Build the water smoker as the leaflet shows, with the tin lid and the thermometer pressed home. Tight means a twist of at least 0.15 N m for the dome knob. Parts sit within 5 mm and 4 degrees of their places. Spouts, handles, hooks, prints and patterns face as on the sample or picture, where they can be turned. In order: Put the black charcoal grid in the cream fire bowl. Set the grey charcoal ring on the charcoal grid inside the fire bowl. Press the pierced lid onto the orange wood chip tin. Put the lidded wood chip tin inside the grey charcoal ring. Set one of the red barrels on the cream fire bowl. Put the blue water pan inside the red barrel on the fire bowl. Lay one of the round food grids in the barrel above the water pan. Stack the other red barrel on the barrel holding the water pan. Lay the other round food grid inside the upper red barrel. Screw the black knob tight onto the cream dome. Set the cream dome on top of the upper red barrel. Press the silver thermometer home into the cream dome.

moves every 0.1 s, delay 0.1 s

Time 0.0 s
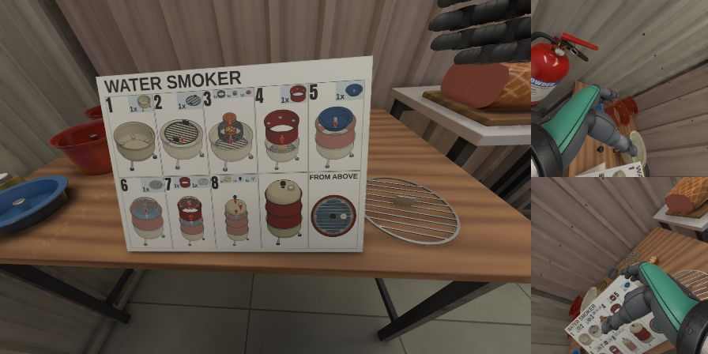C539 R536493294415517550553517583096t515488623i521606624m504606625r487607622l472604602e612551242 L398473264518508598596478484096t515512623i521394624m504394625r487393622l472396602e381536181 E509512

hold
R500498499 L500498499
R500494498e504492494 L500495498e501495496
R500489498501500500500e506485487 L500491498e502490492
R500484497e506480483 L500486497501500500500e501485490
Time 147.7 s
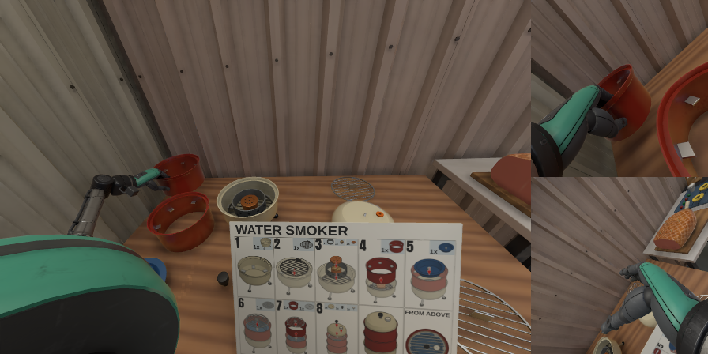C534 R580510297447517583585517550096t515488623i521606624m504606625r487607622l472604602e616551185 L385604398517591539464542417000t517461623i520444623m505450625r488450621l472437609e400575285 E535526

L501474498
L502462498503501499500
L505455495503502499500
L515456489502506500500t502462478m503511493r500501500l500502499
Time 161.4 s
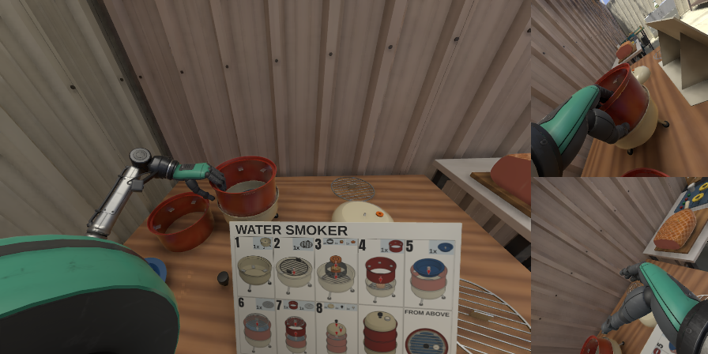C534 R580510297447517583585517550096t515488623i521606624m504606625r487607622l472604602e616551186 L453585357538592503408538489030t516476624i522427624m506434625r487433621l473430609e399577280 E535526

Li499500501l500495500
Li500505501
hold
hold
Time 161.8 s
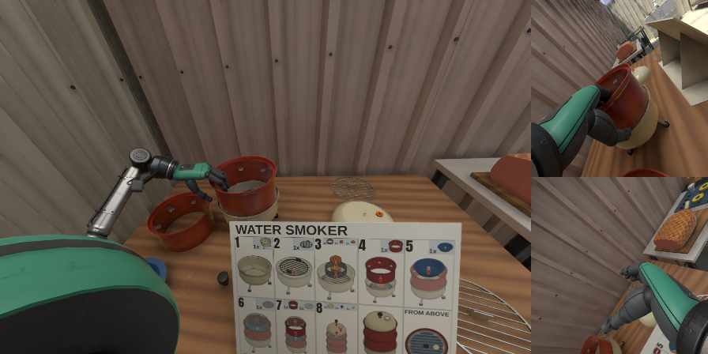C534 R580510297447517583585517550096t515488623i521606624m504606625r487607622l472604602e616551186 L453585357539592503408539489042t515482625i521424625m504425625r487424621l473422609e399578280 E535526

hold
L500493500500499500500t500503500i500498500m500497500r500497500l500498500
L500486500499497499500t500508500i500492500m500492500r500492500l500493500
L500484502499496499500m500492500l500493500
L498485504499496499500
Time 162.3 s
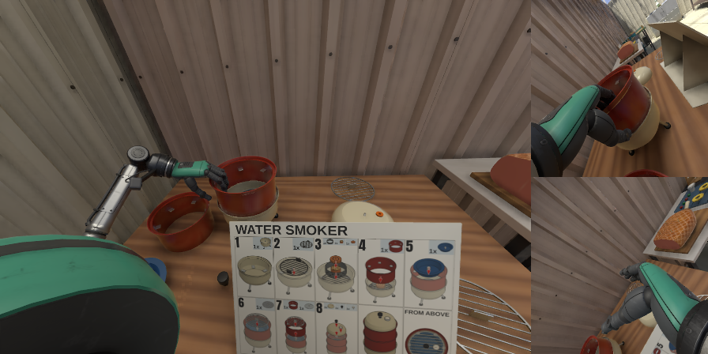C534 R580510297447517583585517550096t515488623i521606624m504606625r487607622l472604602e616551186 L453581357539592503409539486052t515486625i521420626m504420625r487419621l473417609e399577281 E535526

L496486507499496500500
L495487510499496500500
L494485515499495499500
L491481520498494498500
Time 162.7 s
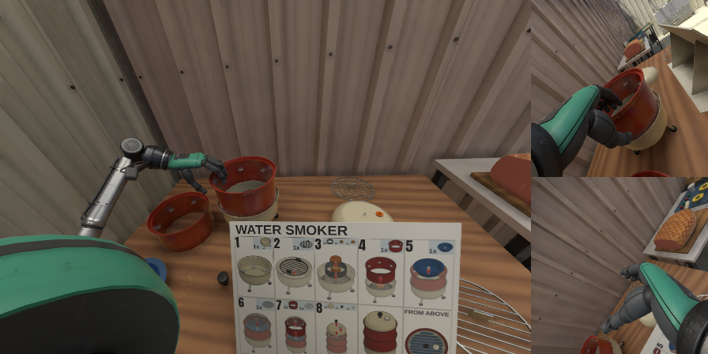C534 R580510297447517583585517550096t515488623i521606624m504606625r487607622l472604602e616551186 L451576360539592504410539480058t515489625i521417626m504417625r487416621l473414609e399575283 E535526

L489476528498491498500
L488471535498489499500
L495468538497487498500
L504466537497486498500
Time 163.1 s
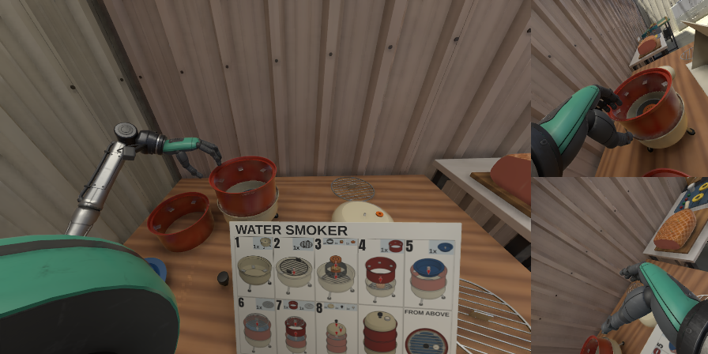C534 R580510297447517583585517550096t515488623i521606624m504606625r487607622l472604602e616551186 L447566372541591506414541468058t515490625i521417626m504417625r487416621l473414609e398567290 E535526

L516467533497487498500e497463517
L526468530497487498500
L532472527497487498500
L532479523497487497500
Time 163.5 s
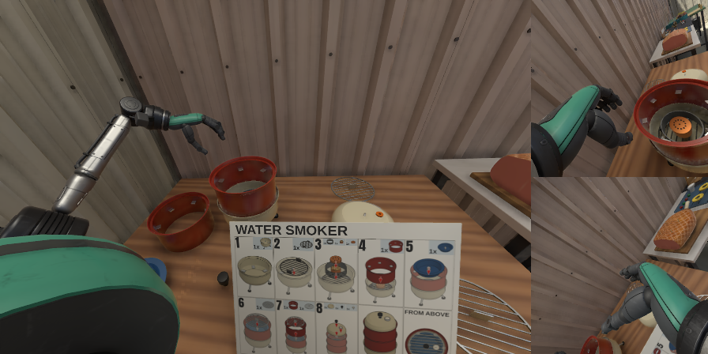C534 R580510297447517583585517550096t515488623i521606624m504606625r487607622l472604602e616551186 L453552387542590509423541450058t515490625i521417626m504417625r487416621l473414609e397551299 E535526

L521495516498489498500
L510509508499492498500
L504511502
hold
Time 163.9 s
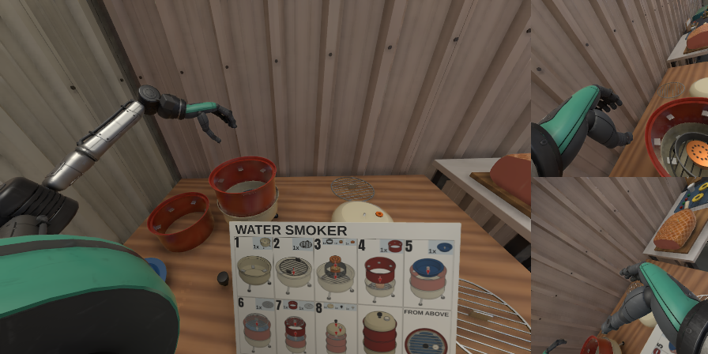C534 R580510297447517583585517550096t515488623i521606624m504606625r487607622l472604602e616551186 L462550395543590513434540437058t515490625i521417626m504417625r487416621l473414609e397543301 E535526

L500500500500500500500
hold
hold
hold
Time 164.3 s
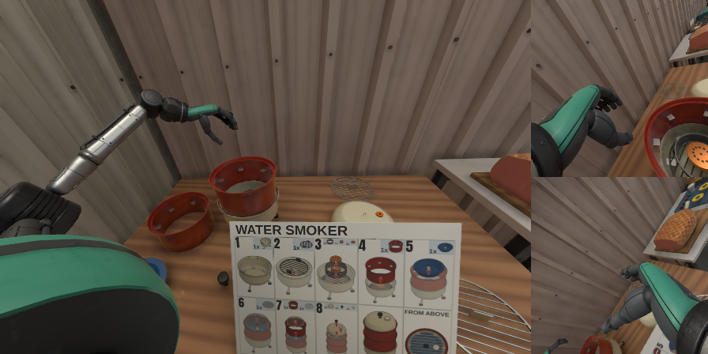C534 R580510297447517583585517550096t515488623i521606624m504606625r487607622l472604602e616551186 L462550395543589513434541437058t515490625i521417626m504417625r487416621l473414609e397542301 E535526

Lt500503500i500497500m500499500r500501500
Lt500509501i501489501m500493501r501515496l501507500
Lt500517500i502485501m501485501r501535480l504529494
Lt500519498i502482498m502481500r503541456l506546472
Lm502484499r502526452l504536457
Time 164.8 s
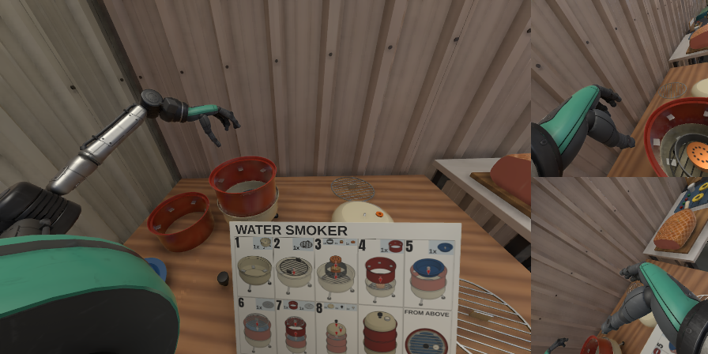C534 R580510297447517583585517550096t515488623i521606624m504606625r487607622l472604602e616551186 L462550395543589513434541437083t515503625i522403627m505406627r487443609l475435607e397542301 E535526

Lr502509468l502516462
Ll501501480
Li501496499r500499497l501500494
Lr500500498l501500498
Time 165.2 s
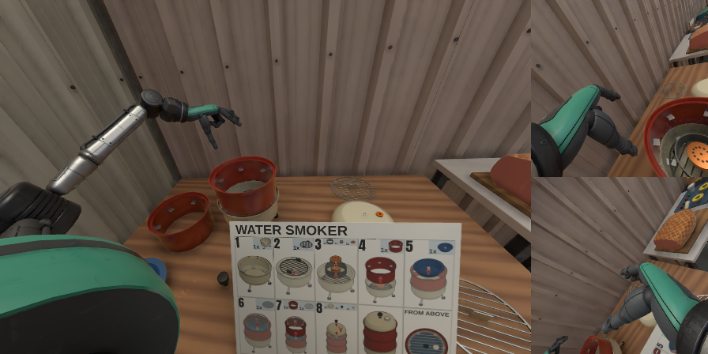C534 R580510297447517583585517550096t515488623i521606624m504606625r487607622l472604602e616551186 L462550395543589513434541437096t515512623i523398626m506394625r490460568l479461564e397542301 E535526

Ll501500498 B500496504
Lr500500499 B499487513
Ll500500498 B499476525
B499465535
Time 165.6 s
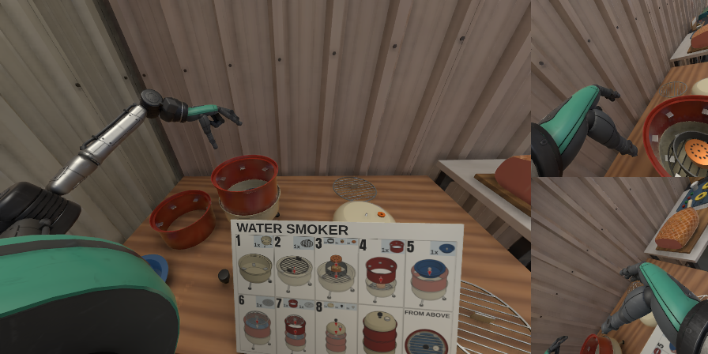C534 R580510297447517583585517550096t515488623i521606624m504606625r487607622l472604602e615551184 L462551394543589512434541437096t515512623i524395625m506394625r490460566l479462562e398542301 E535526

B499455544
Ll500499499 B499448551
B499444556
B499443558
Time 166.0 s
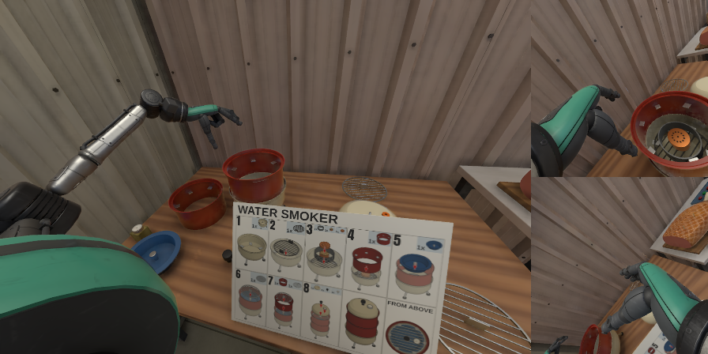C534 R580510297447517583585517550096t515488623i521606624m504606625r487607622l472604602e613551185 L462550395543589513434541437096t515512623i524395625m506394625r490460566l479461560e397542305 E535526

B500443558
B500446555
B499452549
B499460541
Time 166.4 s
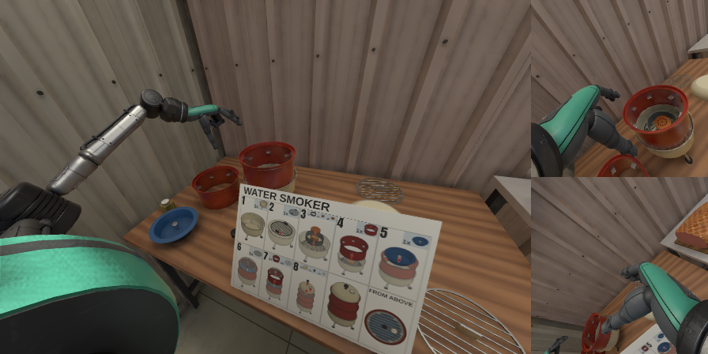C534 R580510297447516583585517550096t515488623i521606624m504606625r487607622l472604602e613551185 L462550395543589513434541437096t515512623i524395625m506394625r490460566l479461560e397543304 E535526

B499469532
B499479521
B499491509
hold
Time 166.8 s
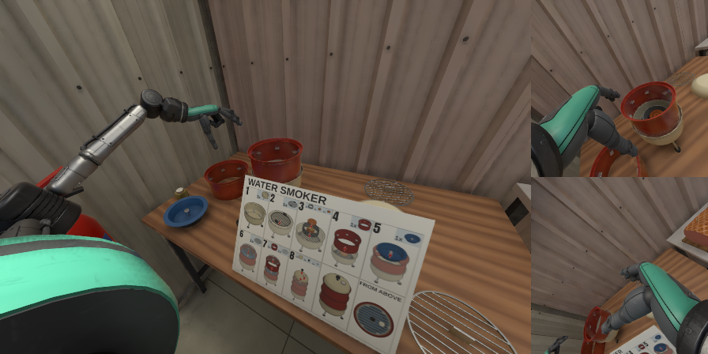C534 R580510297447516583585517550096t515488623i521606624m504606625r487607622l472604602e615551186 L462550395543589513434541437096t515512623i524395625m506394625r490460566l479461560e396543302 E535526

hold
hold
L501499499
hold
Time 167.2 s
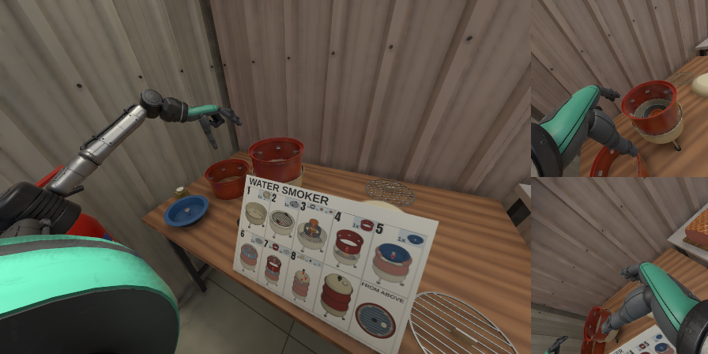C534 R580510297447517583585517550096t515488623i521606624m504606625r487607622l472604602e616551185 L462550395543589513434541437096t515512623i524395625m506394625r490460566l479461560e398542300 E535526

hold
hold
hold
hold
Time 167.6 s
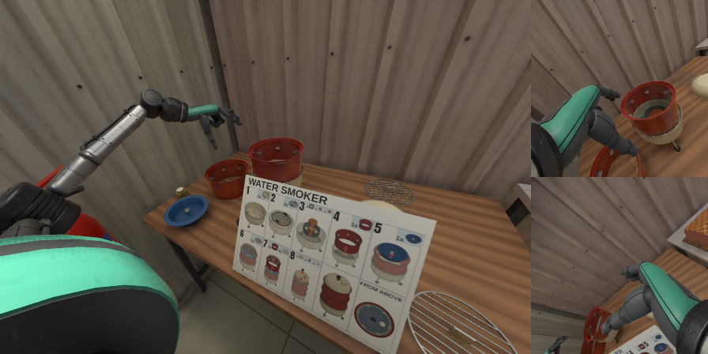C534 R580510297447517583585517550096t515488623i521606624m504606625r487607622l472604602e616551185 L462550395543589513434541437096t515512623i524395625m506394625r490460566l479461560e397543301 E535526

L500492499499496499500t500489502i500506501m500506500
L500486499498492499500t500484502i500512501m500511500
L495491497497489498500t500485501i500511500m500512500
L488501496496486498500t500489500m500512500
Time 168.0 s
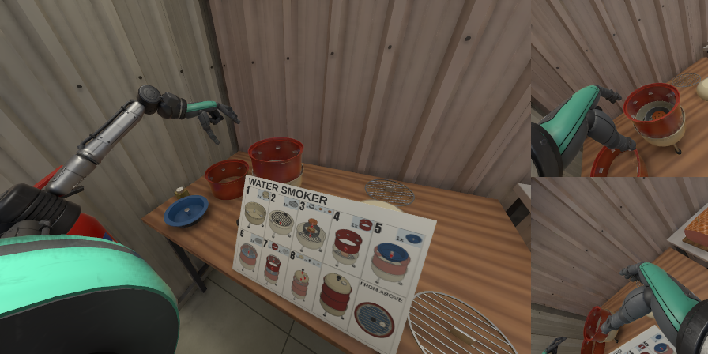C534 R580510297447517583585517550096t515488623i521606624m504606625r487607622l472604602e616551186 L462547395543589515439540431082t515500625i524405627m506402625r490460566l479461560e397543300 E535526

L482512496495483497500t500490500i500507499m500512500
L479518495495482497500t500488500i500511500m500512500
L477523494495482497500t500488500i500512500m500512500
L477525494495483497500t500490500i500512500m500512500e497527479
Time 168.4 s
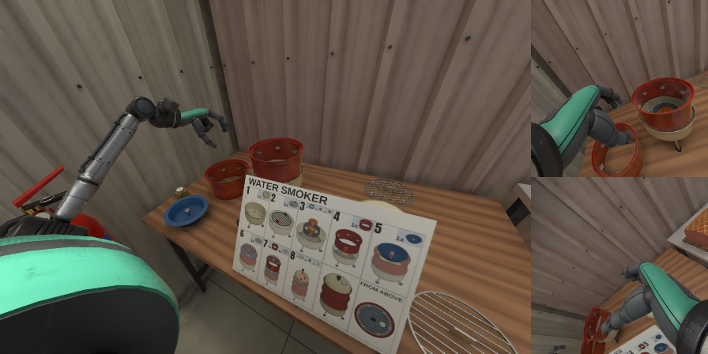C534 R580510297447517583585517550096t515488623i521606624m504606625r487607622l472604602e616551185 L454552393543588519461537416055t515486625i524416626m506417626r490460566l479461560e397556296 E535526

L476526494495483497500t500491500i500512500m500512500
L476527494495483498500t500497499i500503500m500502499
L477527494495482498500t501483495i499509498m500509497r500500498l500500498
L477527494495482497500t500498500i500503500m500503500r499500500l501500500
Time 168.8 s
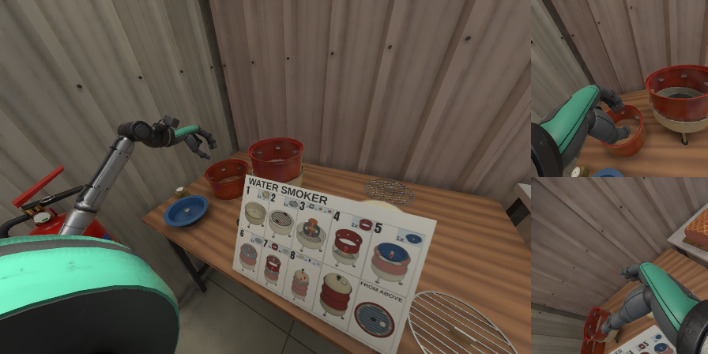C534 R580510297447517583585517550096t515488623i521606624m504606625r487607622l472604602e616551186 L443564390541588524486532406035t515477624i524427625m506427625r490460566l479461560e396567287 E535526

L476527494495483497500t501489498i499508499m500507499r500500499l500500499
L476528494495483498500t499506502i501499501m500499501r500500501l500500501
L476527495495482498500
L477527495495482497500
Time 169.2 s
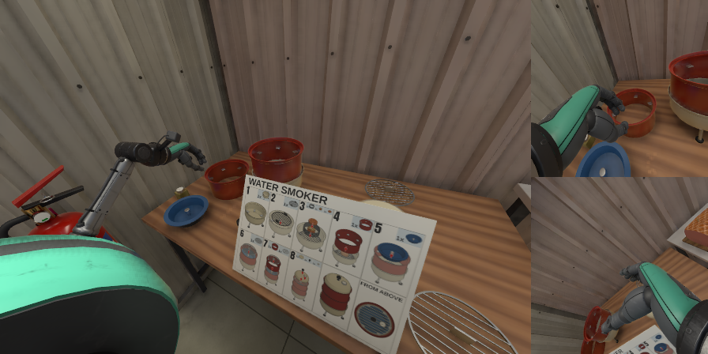C534 R580510297447517583585517550096t515488623i521606624m504606625r487607622l472604602e616551186 L432576387537588528513525404023t516471623i523432625m506432624r490460565l478461559e397576278 E535526

L476527494495483497500m500499501
L476527494495483497500
L476527494495482497500t500501500
L476527495495482497500e503508489
